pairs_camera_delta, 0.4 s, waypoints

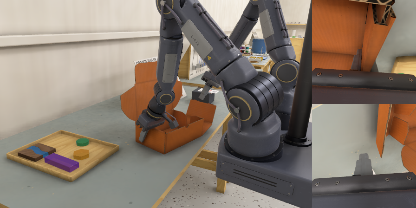R 225 -35 1310, -48 86 18, -61 -17 -78, 0. L -48 132 1047, -34 77 54, -67 21 -72, 10. Base. Camera 462, 2 -96 -29

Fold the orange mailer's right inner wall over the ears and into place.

R: position x=-3 y=+65 z=+19 rotation rx=-0.9 ry=-0.2 rz=+2.1 grip=+1 | L: position x=+0 y=+2 z=+2 rotation rx=+0.0 ry=-0.3 rz=+0.1 grip=-2 | base forward=+0 left=+0 turn_left=+0.0
